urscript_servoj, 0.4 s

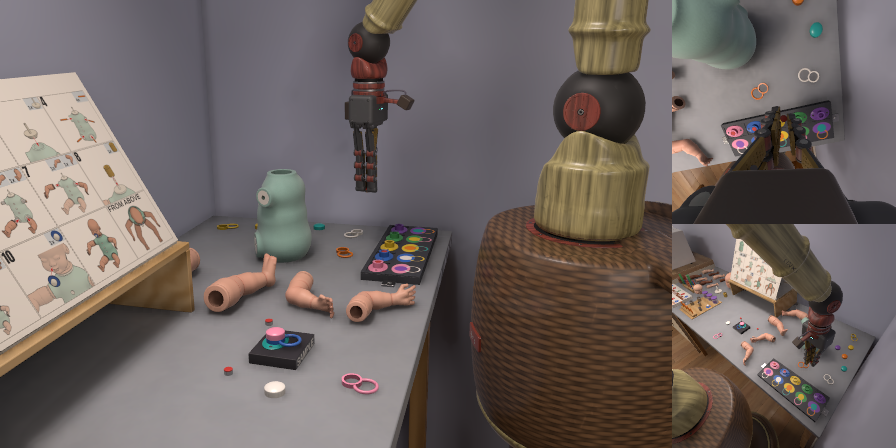R joints 46 -1 36 105 0 40 -19, 351 -330 143, 0 1 -100, -46 -89 -1, 10. Torso joints 245. Base. Camera 460 936 437, -3 -96 -29, -100 4 -1
servoj([0.8049, -0.0144, 0.6219, 1.8292, 0.0077, 0.7063, -0.3336])
rq_move(235)
set_torso([0.245])
set_base([0.000, 0.000, 0.0000])

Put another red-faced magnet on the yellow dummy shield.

servoj([0.7932, -0.0400, 0.7293, 1.9454, 0.0099, 0.5104, -0.3335])
rq_move(241)
set_base([0.000, 0.000, -0.0001])
